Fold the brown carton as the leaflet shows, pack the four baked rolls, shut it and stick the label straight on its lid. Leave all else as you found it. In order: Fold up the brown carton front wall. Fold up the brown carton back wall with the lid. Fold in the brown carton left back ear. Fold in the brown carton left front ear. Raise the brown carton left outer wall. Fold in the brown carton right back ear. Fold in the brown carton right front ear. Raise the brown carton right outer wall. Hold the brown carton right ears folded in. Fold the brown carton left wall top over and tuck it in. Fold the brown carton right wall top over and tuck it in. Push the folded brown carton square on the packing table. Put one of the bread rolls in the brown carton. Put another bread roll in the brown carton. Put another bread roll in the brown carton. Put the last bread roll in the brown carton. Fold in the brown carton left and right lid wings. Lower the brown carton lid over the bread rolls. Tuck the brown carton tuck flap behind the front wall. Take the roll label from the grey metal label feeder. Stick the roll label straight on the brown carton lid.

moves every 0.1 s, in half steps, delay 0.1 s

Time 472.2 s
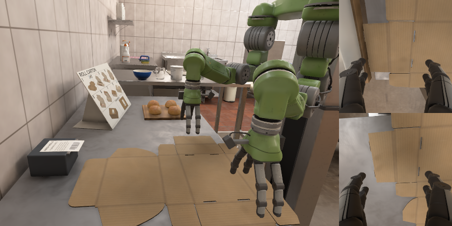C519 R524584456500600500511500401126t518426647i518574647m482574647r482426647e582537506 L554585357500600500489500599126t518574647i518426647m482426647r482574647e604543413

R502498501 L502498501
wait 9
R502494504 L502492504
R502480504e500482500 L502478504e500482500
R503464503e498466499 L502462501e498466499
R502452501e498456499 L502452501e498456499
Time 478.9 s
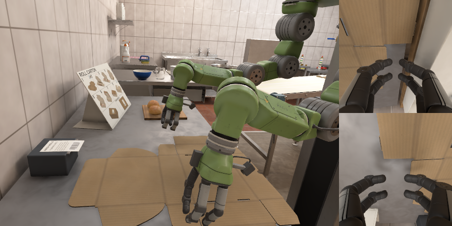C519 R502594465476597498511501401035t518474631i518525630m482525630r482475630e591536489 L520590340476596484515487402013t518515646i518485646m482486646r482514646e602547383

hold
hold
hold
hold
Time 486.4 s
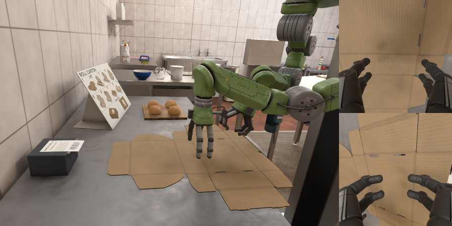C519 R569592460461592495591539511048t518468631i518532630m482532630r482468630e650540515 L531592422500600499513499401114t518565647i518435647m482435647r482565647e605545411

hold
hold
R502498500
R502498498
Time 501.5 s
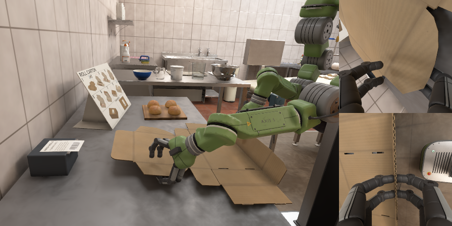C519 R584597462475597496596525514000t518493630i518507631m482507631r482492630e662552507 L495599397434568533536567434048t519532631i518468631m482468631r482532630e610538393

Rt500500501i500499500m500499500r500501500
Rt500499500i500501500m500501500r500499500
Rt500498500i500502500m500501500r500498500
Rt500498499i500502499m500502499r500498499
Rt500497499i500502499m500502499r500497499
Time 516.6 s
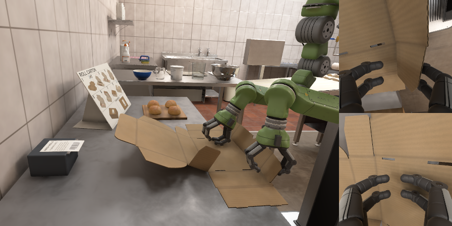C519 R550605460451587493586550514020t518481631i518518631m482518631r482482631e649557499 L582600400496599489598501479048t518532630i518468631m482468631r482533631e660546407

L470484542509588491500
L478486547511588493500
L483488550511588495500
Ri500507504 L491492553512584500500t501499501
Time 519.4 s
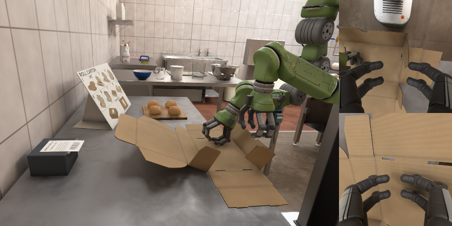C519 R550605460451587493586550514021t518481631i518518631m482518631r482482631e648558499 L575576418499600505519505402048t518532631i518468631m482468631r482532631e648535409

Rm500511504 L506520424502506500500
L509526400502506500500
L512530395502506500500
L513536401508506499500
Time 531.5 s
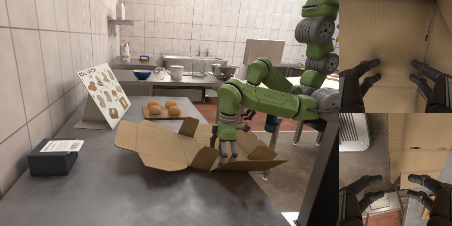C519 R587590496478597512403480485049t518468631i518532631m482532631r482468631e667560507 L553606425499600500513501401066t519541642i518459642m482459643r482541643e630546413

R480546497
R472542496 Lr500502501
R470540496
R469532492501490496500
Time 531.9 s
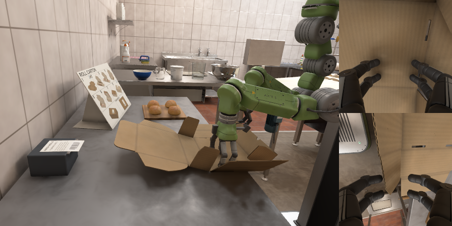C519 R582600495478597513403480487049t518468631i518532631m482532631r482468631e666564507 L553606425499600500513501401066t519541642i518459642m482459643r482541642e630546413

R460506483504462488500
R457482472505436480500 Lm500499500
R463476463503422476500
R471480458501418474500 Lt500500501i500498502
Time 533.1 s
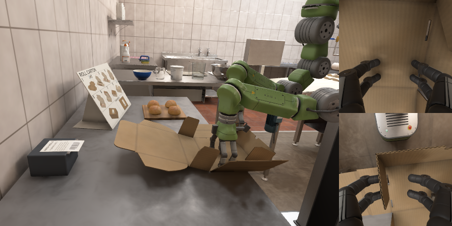C519 R574594469501600491507491401050t518467631i518532631m482532631r482468630e642554499 L553606425499600501513501401066t518541643i518459643m482459643r482541642e629546413

R520508452472490498500t500502500r500500501
R526512459478496497500
R529514464482500498500r500499500
R528516471484502498500t500502499
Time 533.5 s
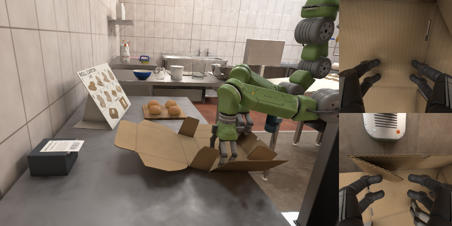C519 R578595460504597475515475404049t518468631i518532631m482532631r482468631e645556500 L553606425499600501513501401066t518541643i518459643m482459643r482541642e629546413

R518510484
R502498500500500500500 Lt501500500r500501502
R483484520510500501500
R469474534516502502500t500499500 Li500496501
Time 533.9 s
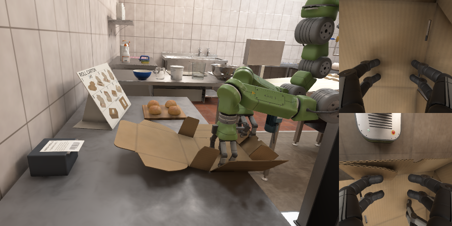C519 R581597457504595470515470406047t518470630i518532631m482532631r482468630e648559501 L553606425499600501513501401066t518541643i518459643m482459643r482541643e629546413

R464466540520502501500
R468460540522504501500t500499501 Li500497501
R477448535520506501500t500499501
R486436528520508501500
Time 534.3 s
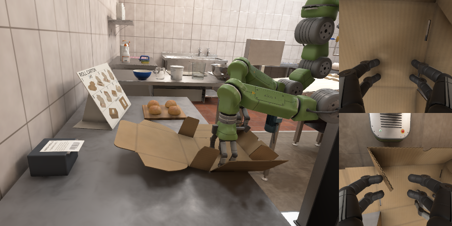C519 R575589466502599484512483402048t518468630i518532631m482532631r482468630e642553499 L553606425499600500513500401066t519541643i518459642m482459643r482541643e630546413

R493430525520510501500
R495438522516510500500 Lr500502501
R496464512508506501500e502452500 Le502508500
R499488504504502501500
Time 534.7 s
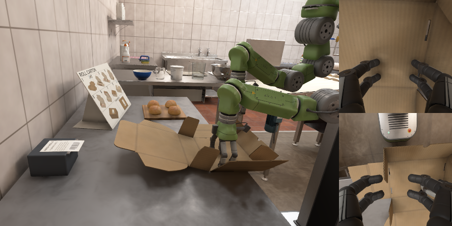C519 R573575471501600495506495400048t518468631i518532631m482532631r482468630e640541498 L553606425499600500513500401066t519541643i518459642m482459643r482541643e630546413

R500500500 Lt499500500
hold
hold
R491514541498498500500 Lr500503501
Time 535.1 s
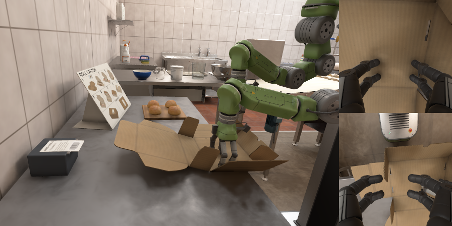C519 R573575472501600496505496400048t518468631i518532631m482532631r482468630e641538498 L553606425499600500513501401066t518541642i518459642m482459643r482541642e630547413

R481526584498496500500 Lm500501500
R478530602496494499500
R478530602496494499500 Lr500503502
R485538597492496497500
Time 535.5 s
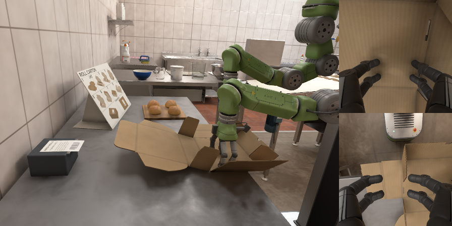C519 R570579486501600494508494400048t518468631i518532631m482532631r482468630e641540502 L553606425499600500513501401066t518541642i518459642m482459643r482541642e630547413

R494546588485496492500 Lt500500501i500497502
R504556579475498489500
R509562572470500486500
R514568564466500483500
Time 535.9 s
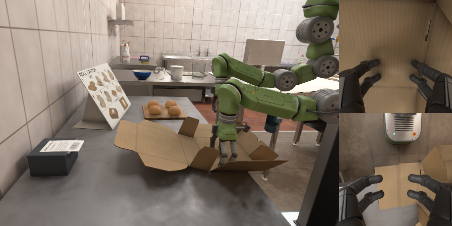C519 R569589505507598482510481402048t518468631i518532631m482532631r482468630e639543507 L553606425499600500513500401066t518541643i518459643m482459643r482541643e630547413

R517568555466500481500 Lm500499500r500503501
R520562533472500484500
R521554509480500487500 Lt501499500
R520540485487500490500
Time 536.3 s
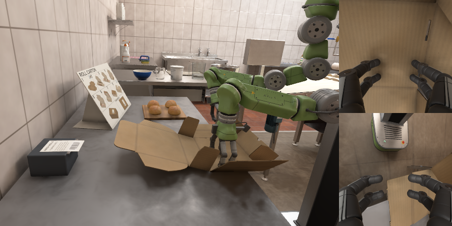C519 R573604516521588457506455411048t518468631i518532631m482532631r482468630e632544515 L553606425499600500513500401066t518542643i518460643m482459643r482541643e629547413

R516524468493500493500
R509506459499498496500
R506490456506498499500 Lr500502501
R502462468520498501500 Lt500499499
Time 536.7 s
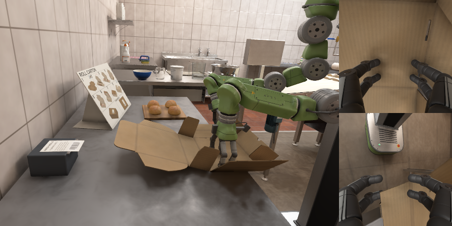C519 R576608509525585453504451413048t518468631i518532631m482532631r482468630e633547514 L553606425499600500513500401066t519541643i518459643m482459643r482541643e629547413

R503436478534496504500 Li500496501
R503426474543496512500
R504428466544498518500r500501500 Lt500501500
R504432458537500523500
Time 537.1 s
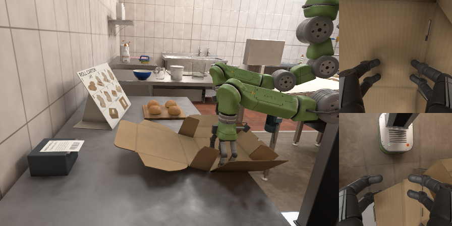C519 R577597505522594473508471405048t518468631i518532631m482532631r482467631e639543508 L553606425499600500513501401065t519540642i518459642m482459643r482541642e630547413

R504436452529500526500r500502500 Li500496502
R505444446517500524500 Lm500501500
R506450440509500521500
R506460436504500515500r500502499
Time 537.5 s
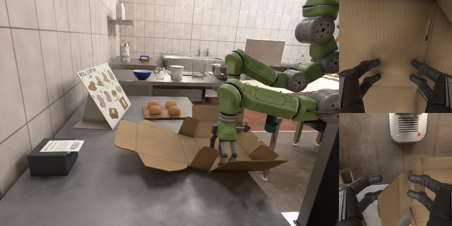C519 R578582494501600496511495401048t518468631i518532631m482532631r482467631e649543504 L553606425499600500513501401066t519541642i518459642m482459643r482541642e630547413

R507466432501500508500
R505472428497500504500
R505476428497500504500r500502499
R508484424497500504500
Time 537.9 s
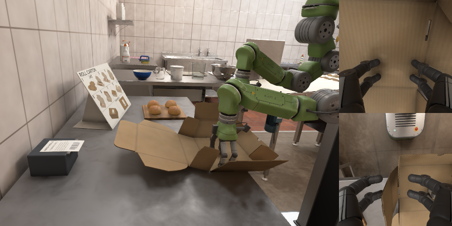C519 R579576482495600497511497401048t518468631i518532631m482532631r482468631e651542502 L553606425499600501513501401066t519541642i518459642m482459643r482541642e630547413

R508494424499500504500r500502499
R508502424499498504500
R507504430497498504500r500502499
R504486456495500509500
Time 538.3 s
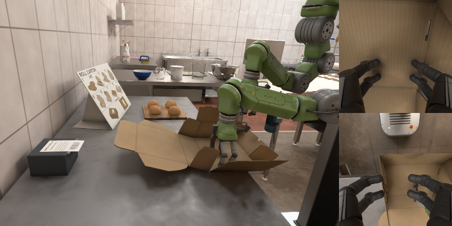C519 R581574466491600497511498401048t518468631i518532631m482532631r482468631e648543499 L553606425499600501513501401066t519541642i518459642m482459643r482541642e630547413

R500462484494500515500
R500450500494500517500 Li500496502
R500452502494500517500r500501500
R500470502r500499501 L506520499498500498500
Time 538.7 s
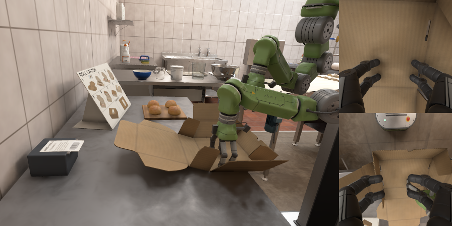C519 R581566460480598492511495401048t518468631i518532631m482532631r482469630e649544499 L553606425499600501513501401066t519541642i518459643m482459643r482541642e630547413

R498490500
R498500500500500500500
hold
hold
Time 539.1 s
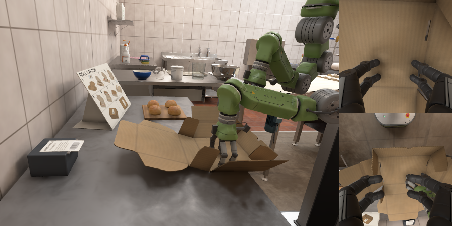C519 R581564460477597491512494401049t518468631i518532631m482532631r482469631e650544499 L553606425499600501513501401066t519541642i518459643m482459643r482541642e629547413

hold
hold
R459504507501500492500t500497505i500504506m500504506r500495506
R419508516504500484500
R404510522507500481500t500498503
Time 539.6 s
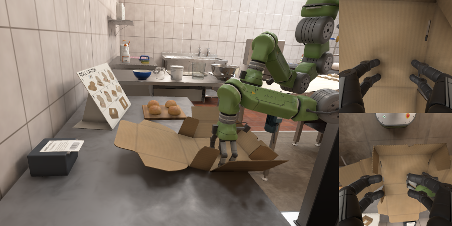C519 R576564462481598492511494401053t518466634i518535634m482534634r482466634e648543498 L553606425499600500513501401066t519541642i518459643m482459643r482541643e629547413

R406510522507500481500
R406510522506500483500
R404510522506500483500
R404510522506500483500t500499501
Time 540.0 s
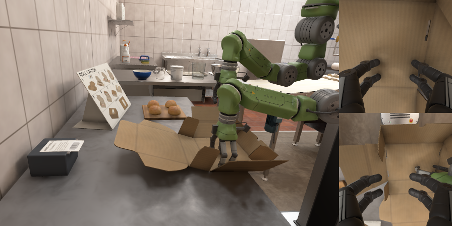C519 R556567466496600497511498401055t518465635i518536637m482536636r482463637e628534493 L553606425499600500513501401066t519541642i518459643m482459643r482541643e630547413

R406510522506500485500t500498501
R417520519504500488500 Lr500503502
R431532517503500490500
R452544514
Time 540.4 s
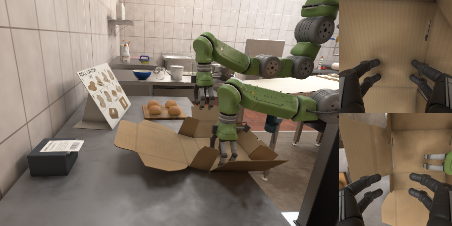C519 R539569470507600500511500401057t518464636i518536637m482536636r482463637e606526490 L553606425499600500513501401066t519541642i518459643m482459643r482541643e630547413

R471550508
R488550502
R496544499
R498538498
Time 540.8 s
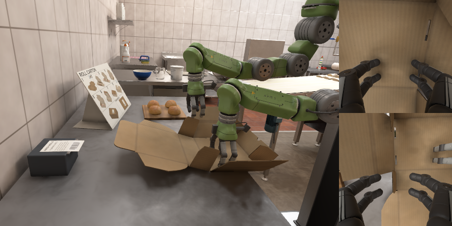C519 R532579472510599501511500401057t518464636i518536637m482536636r482463637e600529490 L553606425499600500513500401066t519541642i518459643m482459643r482541643e630547413

R501536496 Lr500503501
R501522496 Li500495501
hold
R500500500 L506520499
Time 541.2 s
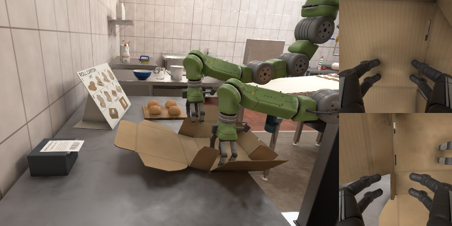C519 R532586472509600502511501401057t518464636i518536637m482536636r482463637e600533490 L553606425499600500513500401066t519541642i518459643m482459643r482541643e630547413

Li500495502
hold
hold
hold
R502500500
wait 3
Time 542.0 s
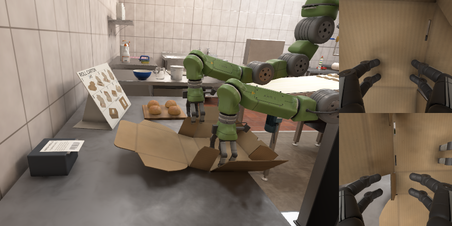C519 R532586472509600501511500401057t518464636i518536637m482536636r482463637e601533490 L553606425499600500513500401066t519541642i518459642m482459642r482541642e630547413

Rt500508506i500494504m500494504r500506504
Rt500512505
Rt500514504i500494504m500494504r500506504
Rt500508502i500493503m500493503r500507503
Rt500503502i500493503m500493503r500507503
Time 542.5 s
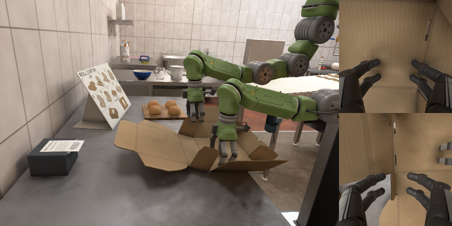C519 R532586472509600501511500401041t518475641i518532640m482531640r482468641e601533490 L553606425499600500513500401066t519541642i518459642m482459642r482541642e630547413

Rt500499502i500493503m500493503r500507503
Rt500496502i500494502m500493502r500507502
Rt500494503i500498502m500493502r500507502
Rt500495503i500500503m500492501r500508501
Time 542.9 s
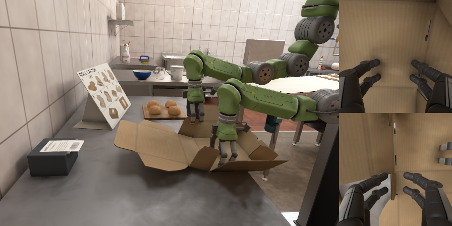C519 R532586472509600501511500401032t518476644i518524644m482524644r482476644e601533490 L553606425499600500513500401066t519541642i518459642m482459642r482541642e630547413

Ri500501502m500491500r500509500
Rm500490499r500511499
Rm500489498r500511498
Rm500489498r500511498
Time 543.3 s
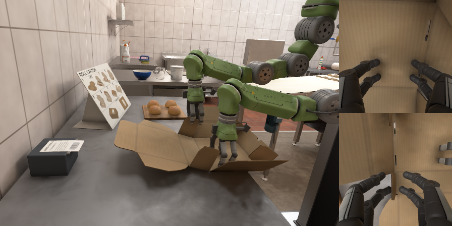C519 R532586472509600501511500401037t518471647i518524647m482515645r482484645e601533490 L553606425499600500513500401066t519541642i518459642m482459642r482541642e630547413

Rm500490498r500510497
Rm500489497r500512496
Rm500487495r500512495 Li500495503r500503502
Rm500486493
Rm500485492
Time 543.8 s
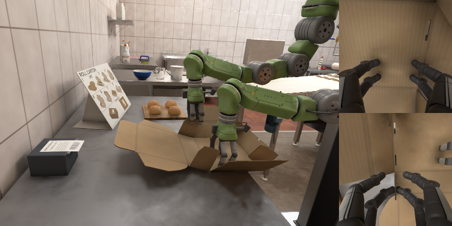C519 R532586472509600501511500401038t518471647i518524647m482507645r482492645e601533490 L553606425499600500513500401066t519541642i518459642m482459642r482541643e630547413

R502500500 Li500494502
R516500502m500485492
R532498504
R540500503 Lr500503501
R542504504
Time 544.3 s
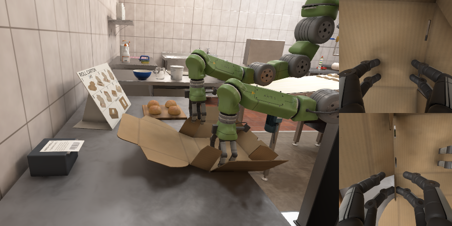C519 R535586473509600501511500401038t518471647i518524647m482506644r482492645e604535491 L553606425499600500513501401066t519541642i518459643m482459642r482541643e630547413

R540508503
R540512503500500500500 Li500494501
R538516503500500502500
R538520505499500504500
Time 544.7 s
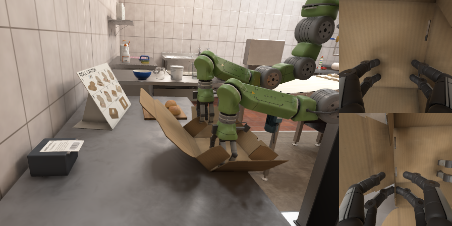C519 R544587474508600501511500401038t518471647i518524647m482506644r482492645e612539492 L553606425499600501513501401066t519541642i518459643m482459642r482541643e630547413

R534524504499500504500
R532526502499500504500
R526526501499500504500
R522526503499500504500
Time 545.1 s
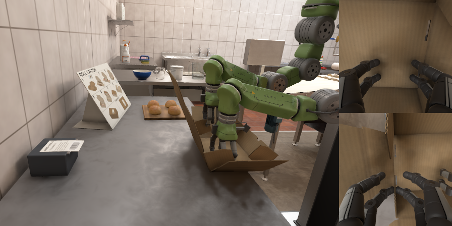C519 R551591474504600501511500401038t518471647i518524647m482506644r482492645e621546494 L553606425499600500513500401066t519541642i518459642m482459642r482541643e630547413

R520526503499500504500
R518524502499500504500
R510516501
hold
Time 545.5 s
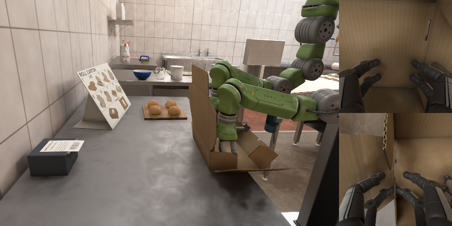C519 R555596475500600500511500401038t518471647i518524647m482505644r482492645e628550496 L553606425499600500513500401066t519541642i518459642m482459642r482541643e629547413

hold
L512492504t500503504i500491505m500497504r500507505
L517462506t500508504i500484505m500491504r500514505
L525436511500500502500t499513503i500483503m500487503r500517503
